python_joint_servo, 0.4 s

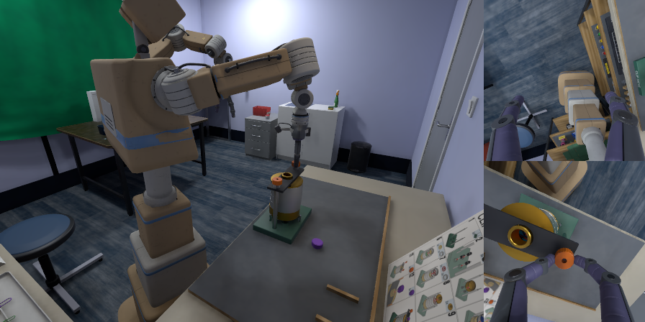R joints 109 33 -118 87 -73 16 101, 439 -304 234, 0 0 -100, 74 67 0, 26, tips 0 -22 146, 0 21 146. L joints 129 10 -120 90 -68 38 -102, 411 148 353, 0 0 -100, 0 -100 0, 126, tips 0 75 146, 0 -74 147. Torso joints 603. Base. Camera -229 -866 590, 55 74 -38, 81 -59 0
right.servo_j([1.901, 0.570, -2.058, 1.527, -1.279, 0.283, 1.769])
right.gripper.move(0.026)
right.move_thumb(0.000, -0.022, 0.146)
right.move_index(0.000, 0.021, 0.146)
left.servo_j([2.246, 0.171, -2.086, 1.573, -1.189, 0.656, -1.785])
left.gripper.move(0.126)
left.move_thumb(0.000, 0.075, 0.146)
left.move_index(0.000, -0.074, 0.147)
torso.move(0.603)
base.move(0.000, 0.000, 0.000)

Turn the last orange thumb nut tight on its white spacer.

right.servo_j([1.895, 0.572, -2.047, 1.528, -1.286, 0.275, 2.644])
right.gripper.move(0.011)
right.move_thumb(0.000, -0.011, 0.141)
right.move_index(0.000, 0.004, 0.140)
left.servo_j([2.244, 0.172, -2.086, 1.576, -1.187, 0.652, -1.783])
torso.move(0.605)
